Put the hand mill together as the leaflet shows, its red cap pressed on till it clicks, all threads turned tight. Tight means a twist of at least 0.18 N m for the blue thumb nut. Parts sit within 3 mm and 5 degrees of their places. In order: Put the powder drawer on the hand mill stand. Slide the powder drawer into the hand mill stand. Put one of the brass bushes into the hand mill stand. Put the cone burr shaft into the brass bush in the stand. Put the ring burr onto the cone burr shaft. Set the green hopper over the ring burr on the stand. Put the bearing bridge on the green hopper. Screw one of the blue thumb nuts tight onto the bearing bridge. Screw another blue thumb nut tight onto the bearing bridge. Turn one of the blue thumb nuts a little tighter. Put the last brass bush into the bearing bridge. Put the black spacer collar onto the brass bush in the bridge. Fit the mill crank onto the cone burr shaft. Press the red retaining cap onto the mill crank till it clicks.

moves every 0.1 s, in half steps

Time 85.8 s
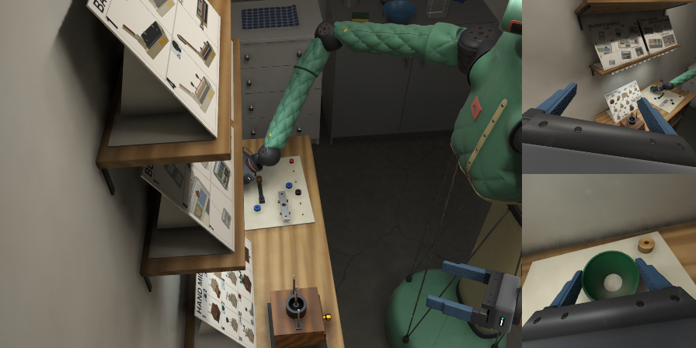C546 R447863594418556494492499600091e556754675 L568704376413516547550535579110e680803364

R508454480499496498500
R518442457501492496500
R529438432501488496500e476454478
R536442417501486496500
R538444408501484496500
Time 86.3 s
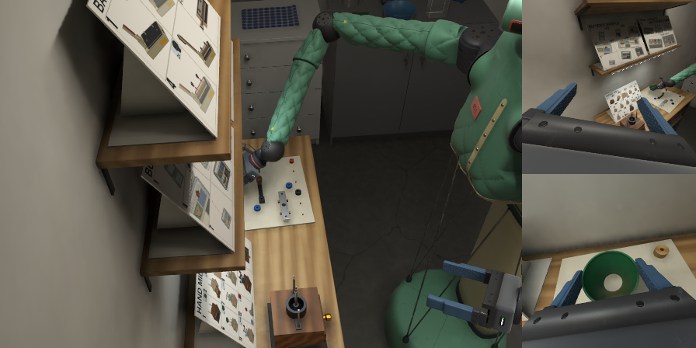C546 R452849580420559488484499599091e553744674 L569704376413516547550535579110e680803364

R538450408501484496500
R538452408501484496500
R539450406501484496500
R539452406501484497500e466468448
R539452406499484498500e468470447
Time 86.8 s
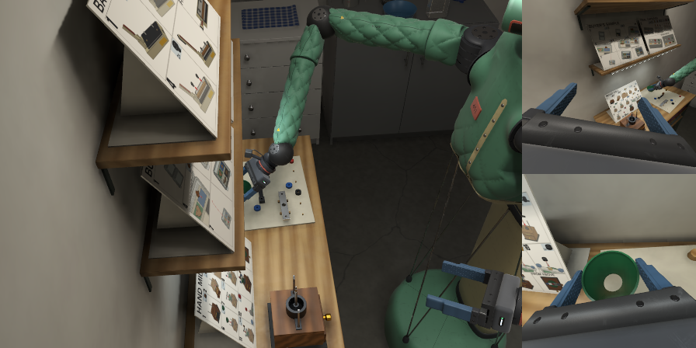C546 R462836554425562477470499595091e547735666 L568704376413516547550535579110e680802363

R540452403499484498500e468472445
R541452405499484498500e468470441
R542458407499484498500e472478444
R540450403499484498500e472474440
R542458407499484498500e470476434
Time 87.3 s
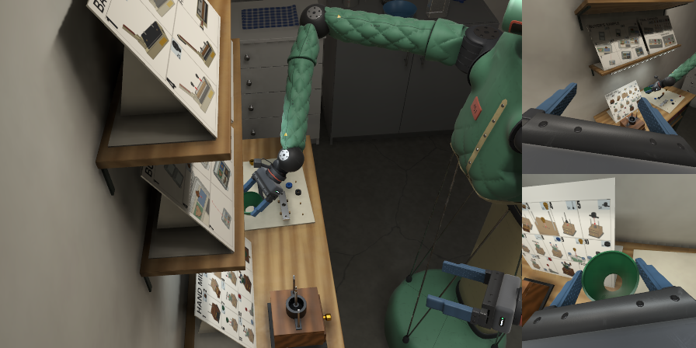C546 R473824527430563466456500590091e540727653 L568704375413516547550535579110e680802363

R541454405498484501500e472476431 Le499496498
R541456405498484501500
R543464404498484501500
R540452401498484501500
R541460405498486501500
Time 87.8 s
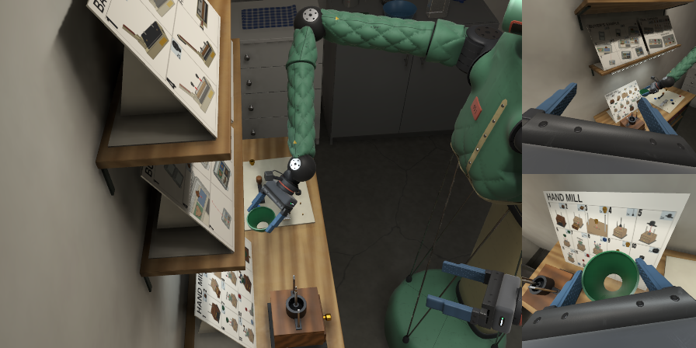C546 R484813500436563455443501582091e534720636 L568704375413516547550535579110e680802363

R541462405499484503500
R542464402499484503500
R544464400497484503500
R544468400497484503500
R544472400497484503500
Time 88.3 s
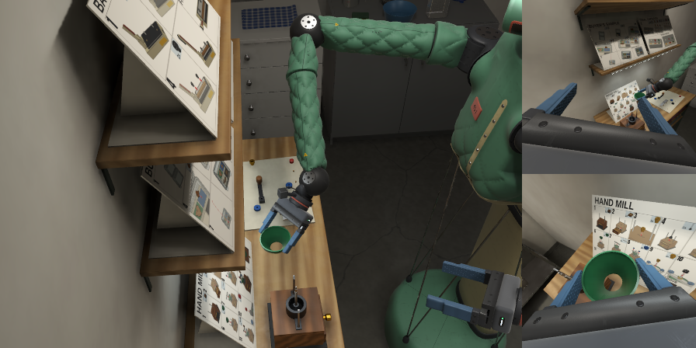C546 R495805473442561445432500573091e530716617 L568704376413516547550535579110e680802363

R544478400497484503500
R545486399495484504500
R543496404495486504500
R536510421497488503500
R526518443497490503500
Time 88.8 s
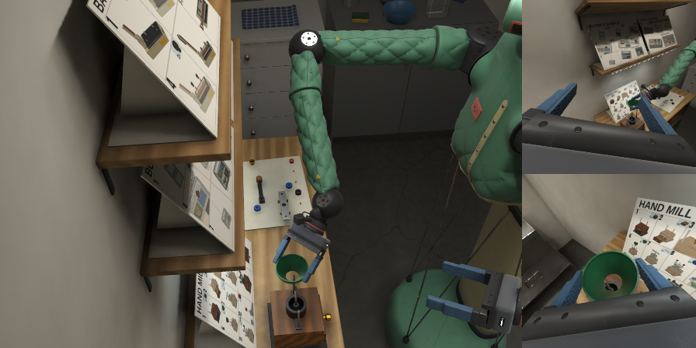C546 R505803446448557436422500563091e529719597 L568704375413516547550535579110e680802363

R516512472
hold
R501496504
hold
R503502501
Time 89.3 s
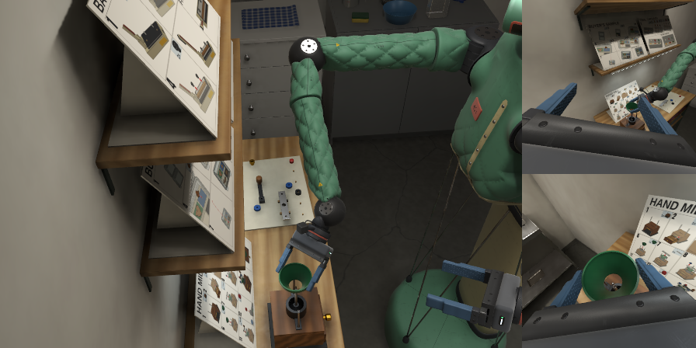C546 R507806442450556435421500561091e529722594 L568704376413516547550535579110e680802363

R503528501
R503556501
R503570503
R501570504
R503568503
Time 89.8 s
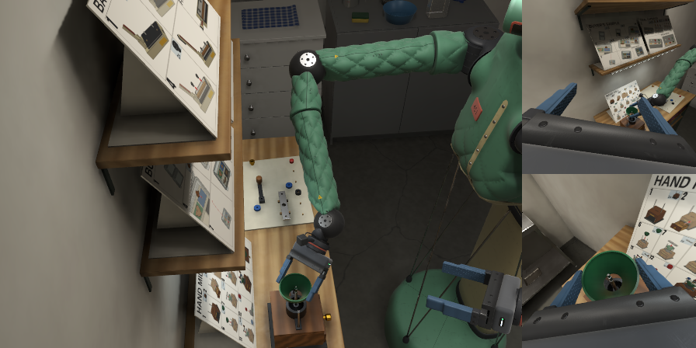C546 R507820442450556435421500561091e529734592 L568704375413516547550535579110e680802363

R504566505
R504542505
R503516503
R503502501
hold
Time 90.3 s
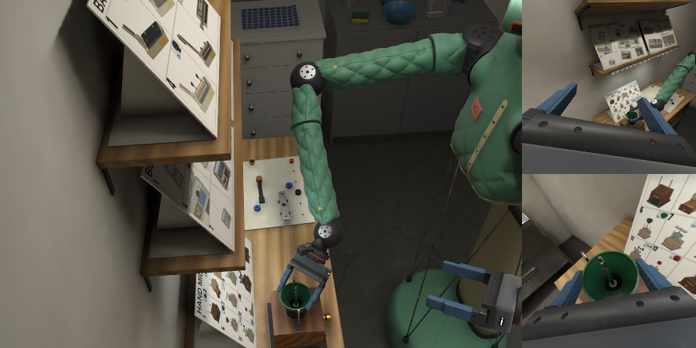C546 R507831442450556435421500561091e529743592 L568704376413516547550535579110e680802363

R501500504
R501500504
R501502504
R501502502
R501500502
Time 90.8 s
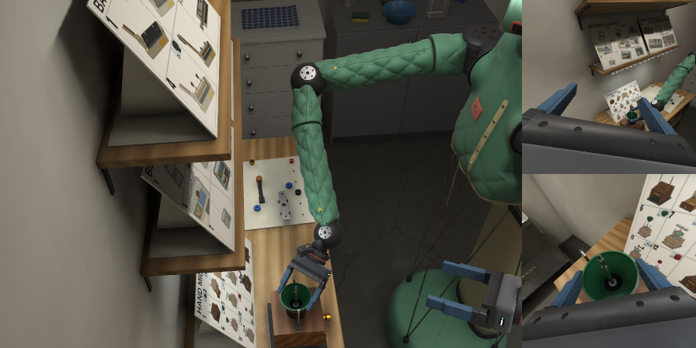C546 R507832442450556435421500561091e529744592 L568704376413516547550535579110e680802363

hold
hold
R503500501
hold
R503500503
R501500504500500500516
